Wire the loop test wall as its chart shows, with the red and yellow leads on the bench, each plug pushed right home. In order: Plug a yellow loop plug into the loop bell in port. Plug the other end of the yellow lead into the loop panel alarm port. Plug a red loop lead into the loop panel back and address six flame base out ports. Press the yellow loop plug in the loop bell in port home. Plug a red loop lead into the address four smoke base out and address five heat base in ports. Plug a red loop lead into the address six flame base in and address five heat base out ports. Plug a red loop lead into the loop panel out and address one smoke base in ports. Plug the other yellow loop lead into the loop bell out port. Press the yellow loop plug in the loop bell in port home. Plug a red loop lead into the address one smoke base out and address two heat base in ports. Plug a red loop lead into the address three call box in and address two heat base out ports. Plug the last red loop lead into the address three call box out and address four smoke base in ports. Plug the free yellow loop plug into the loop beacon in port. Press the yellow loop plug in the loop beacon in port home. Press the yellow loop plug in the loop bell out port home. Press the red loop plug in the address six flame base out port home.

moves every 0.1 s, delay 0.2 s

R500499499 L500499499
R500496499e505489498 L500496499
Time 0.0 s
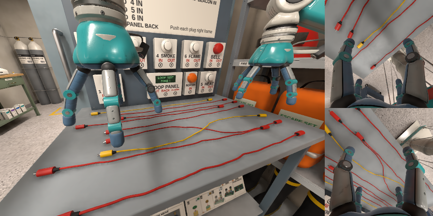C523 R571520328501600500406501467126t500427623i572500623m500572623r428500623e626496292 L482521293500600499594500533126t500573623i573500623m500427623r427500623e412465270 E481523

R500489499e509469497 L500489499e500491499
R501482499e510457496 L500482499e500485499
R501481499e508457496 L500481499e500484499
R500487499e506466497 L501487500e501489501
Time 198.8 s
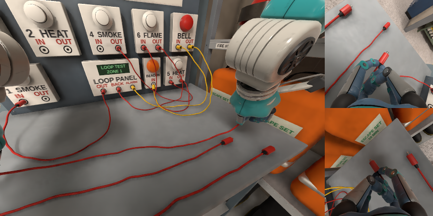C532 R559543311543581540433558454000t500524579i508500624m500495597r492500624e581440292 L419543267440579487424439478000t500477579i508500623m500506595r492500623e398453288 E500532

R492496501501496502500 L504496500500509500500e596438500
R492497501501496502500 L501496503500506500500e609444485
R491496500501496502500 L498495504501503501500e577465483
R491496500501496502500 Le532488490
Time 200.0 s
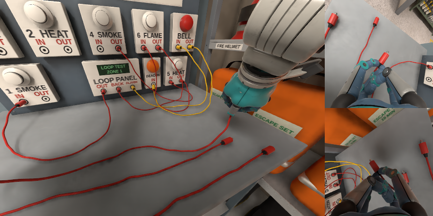C532 R550538313527582551439556444000t500524580i508500624m500495597r492500624e580438291 L421539267439579502421439495000t500477579i508500623m500506596r492500623e443427285 E500532

R469492506503489505500 L501495512e490494499
R458490508505485507500 L501494517e480495500
R448488510506481509500 L501493522e470497501
R441487512506479510500 L502492525e463500502
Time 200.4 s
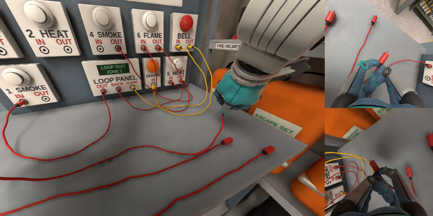C532 R540536315517581556443555439000t500524580i508500624m500495597r492500624e577437291 L421538271439580502421440495000t500477579i508500623m500506596r492500623e438426285 E500532

R439487513506478510500 L502491527e463503501
R440487512507478510500 L502491527e466506501
R445488511506479510500 L502492524e472507501
R452489510505482509500 L501493519e478506500
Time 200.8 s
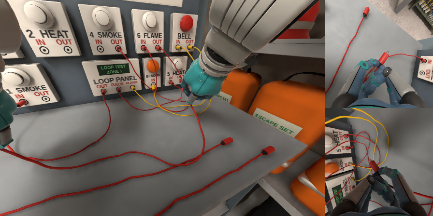C532 R515531321487576564456553428000t500524579i508500624m500495597r492500624e571438292 L422535282439580501420440495000t500477579i508500623m500506595r492500623e423426285 E500532

R465492507504486506500 L501494514e485505500
R477494504503491504500 L501496508e490505501
R489496502 L501497504
R497498500501499501500
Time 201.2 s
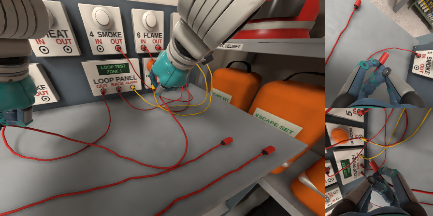C532 R496527325464569563468554422000t500524580i508500624m500495597r492500624e568441293 L423533290439580501420440495000t500477579i508500623m500506596r492500623e416429285 E500532

L500499499
hold
hold
hold
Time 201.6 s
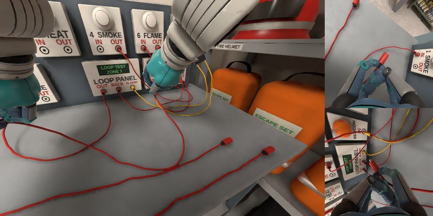C532 R494527325461567563469555422000t500524579i508500624m500495597r492500624e568442293 L423533291439580502421440495000t500477579i508500623m500506596r492500623e416429285 E500532

B500500502
B500500511
B500500527
R499498498 B500501543
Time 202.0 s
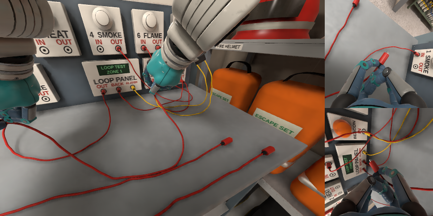C532 R494527325461567563468555422000t500524580i508500624m500495597r492500624e567442294 L423533291439580502421440495000t500477579i508500623m500506596r492500623e415429285 E500532

R498498498 L499498498 B500502555
R498499500 L499499499 B500504564
L499499500 B500506569
B501508567
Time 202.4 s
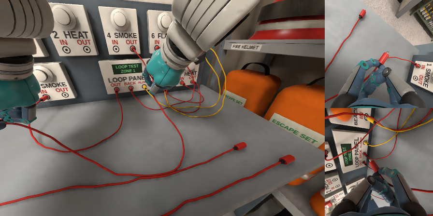C532 R494527325461567563468555422000t500524580i508500624m500495597r492500624e565442295 L423533290439580502421440495000t500477579i508500623m500506596r492500623e414429283 E500532

B500510561
B500513549
B499515537
L500499500 B498517521
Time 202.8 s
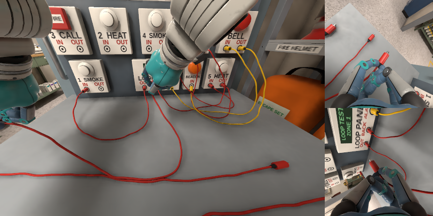C532 R494527325461567563468555422000t500524579i508500624m500495597r492500624e566442295 L423533290439580502420440495000t500477579i508500623m500506595r492500623e414429284 E500532

hold
R501497497 L501498498
hold
R501499500
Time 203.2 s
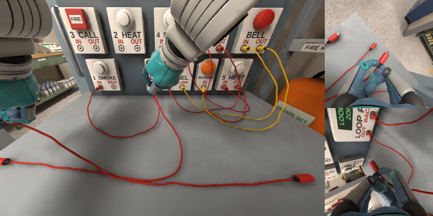C532 R494527325461567563468555422000t500524580i508500624m500495597r492500624e567442293 L423533290439580502421440495000t500477579i508500623m500506596r492500623e416429285 E500532

hold
hold
hold
hold
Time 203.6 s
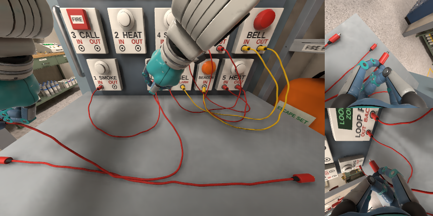C532 R494527325461567563468555422000t500524579i508500624m500495597r492500624e568442293 L423533291439580502421440495000t500477579i508500623m500506596r492500623e416429285 E500532

hold
hold
B500500500
R499498499 L501499500500501500500
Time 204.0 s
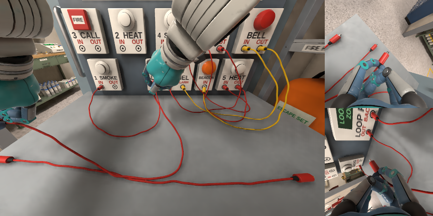C532 R494527325461567563468555422000t500524580i508500624m500495597r492500624e568442293 L423533291439580502421440495000t500477579i508500623m500506596r492500623e416429285 E500532

R497497500 L502499502500504500500e498503501
R495495502 L504500506501509500500e494506502
R492492503 L506500509502514499500e489511503
R489491504 L508501514502519499500e488512503
